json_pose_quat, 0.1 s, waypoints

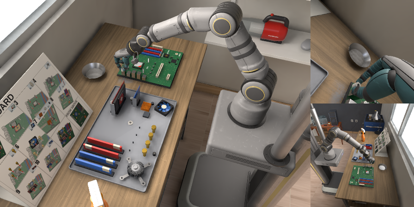R 599 -56 71, -1 1 -100, 99 -12 -1, 1, tips 13 29 104, 13 49 106, 6 37 56. Base. Camera 207 797 926, 18 -63 -76, -95 -31 3
{"arm": {"position": [0.599, -0.056, 0.071], "rotation": [0.005, -0.748, -0.663, 0.001], "gripper": 0.001, "thumb": [0.013, 0.029, 0.104], "index": [0.013, 0.049, 0.106], "middle": [0.006, 0.037, 0.056]}, "base": [0.000, 0.000, 0.000]}

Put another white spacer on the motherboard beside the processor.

{"arm": {"position": [0.602, -0.111, 0.081], "rotation": [0.000, -0.893, -0.451, -0.001], "gripper": 0.000, "thumb": [0.014, 0.036, 0.103], "index": [0.014, 0.041, 0.104], "middle": [0.005, 0.036, 0.056]}, "base": [0.000, 0.001, 0.001]}
